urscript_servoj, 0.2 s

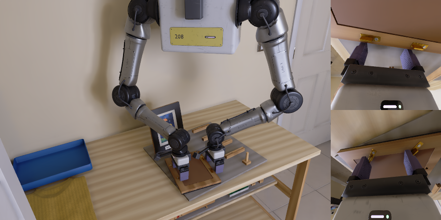R joints 13 19 -80 86 -164 71 125, 219 -43 43, 1 -1 -100, -78 -63 -1, 83. L joints -8 24 -67 92 2 -67 17, 113 91 28, 0 0 -100, -78 -63 0, 83. Torso joints 649. Base. Camera 1076 270 854, -81 -34 -47, -36 93 -7
servoj([0.2222, 0.3233, -1.3885, 1.4971, -2.8649, 1.2364, 2.1892]) # right
rq_move(30) # right
servoj([-0.1345, 0.4127, -1.1685, 1.6098, 0.0320, -1.1781, 0.2968]) # left
rq_move(29) # left
set_torso([0.649])
set_base([0.000, 0.000, 0.0000])

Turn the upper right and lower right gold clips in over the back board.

servoj([0.2327, 0.3305, -1.4304, 1.5102, -2.8663, 1.2311, 2.2357]) # right
servoj([-0.1338, 0.4124, -1.1692, 1.6105, 0.0324, -1.1780, 0.2954]) # left
